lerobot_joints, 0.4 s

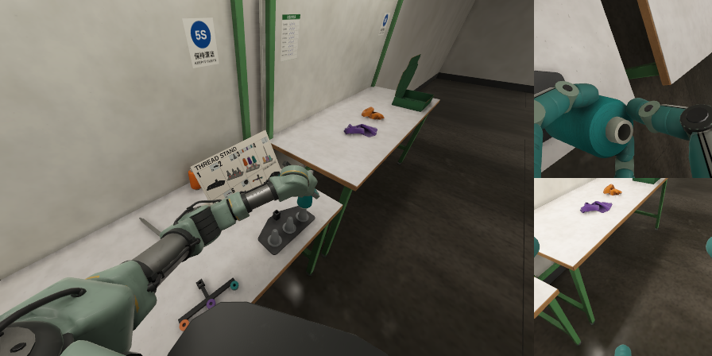R joints 53 108 -47 133 -145 40 -7, 461 -473 491, 94 -3 -34, -20 -86 -47, 142, tips 0 -82 147, 71 41 147, -71 41 147. L joints 55 12 -58 80 41 -77 -116, 702 9 198, 73 -19 -66, 64 -17 75, 34, tips 0 12 144, 29 -15 146, -27 -14 146. Torso joints 439. Base. Head 15 40. Camera 107 19 724, 73 20 -65, 26 -97 0
{"right_j1.pos": 52.7, "right_j2.pos": 108.4, "right_j3.pos": -46.7, "right_j4.pos": 133.1, "right_j5.pos": -144.7, "right_j6.pos": 40.5, "right_j7.pos": -7.0, "right_grip.pos": 100, "right_thumb_x.pos": 0.0, "right_thumb_y.pos": -81.9, "right_thumb_z.pos": 146.7, "right_index_x.pos": 70.7, "right_index_y.pos": 40.8, "right_index_z.pos": 146.7, "right_middle_x.pos": -70.7, "right_middle_y.pos": 40.8, "right_middle_z.pos": 146.7, "left_j1.pos": 55.1, "left_j2.pos": 11.5, "left_j3.pos": -58.2, "left_j4.pos": 80.3, "left_j5.pos": 41.5, "left_j6.pos": -77.4, "left_j7.pos": -115.9, "left_grip.pos": 24, "left_thumb_x.pos": 0.0, "left_thumb_y.pos": 12.2, "left_thumb_z.pos": 143.7, "left_index_x.pos": 29.5, "left_index_y.pos": -14.6, "left_index_z.pos": 145.7, "left_middle_x.pos": -26.7, "left_middle_y.pos": -13.5, "left_middle_z.pos": 145.7, "t1.pos": 439.1, "forward.pos": 0.0, "left.pos": 0.0, "turn_left.pos": 0.0, "pan.pos": 14.9, "tilt.pos": 40.3}

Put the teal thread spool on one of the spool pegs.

{"right_j1.pos": 52.7, "right_j2.pos": 108.4, "right_j3.pos": -46.7, "right_j4.pos": 133.1, "right_j5.pos": -144.7, "right_j6.pos": 40.5, "right_j7.pos": -7.0, "right_grip.pos": 100, "right_thumb_x.pos": 0.0, "right_thumb_y.pos": -81.8, "right_thumb_z.pos": 146.7, "right_index_x.pos": 70.7, "right_index_y.pos": 40.8, "right_index_z.pos": 146.8, "right_middle_x.pos": -70.7, "right_middle_y.pos": 40.8, "right_middle_z.pos": 146.8, "left_j1.pos": 54.0, "left_j2.pos": 10.1, "left_j3.pos": -59.7, "left_j4.pos": 74.0, "left_j5.pos": 40.1, "left_j6.pos": -71.7, "left_j7.pos": -118.2, "left_grip.pos": 14, "left_thumb_x.pos": 0.0, "left_thumb_y.pos": 7.2, "left_thumb_z.pos": 141.5, "left_index_x.pos": 12.5, "left_index_y.pos": -9.6, "left_index_z.pos": 139.7, "left_middle_x.pos": -9.9, "left_middle_y.pos": -8.2, "left_middle_z.pos": 139.7, "t1.pos": 439.1, "forward.pos": 0.0, "left.pos": 0.1, "turn_left.pos": 0.0, "pan.pos": 14.9, "tilt.pos": 40.3}
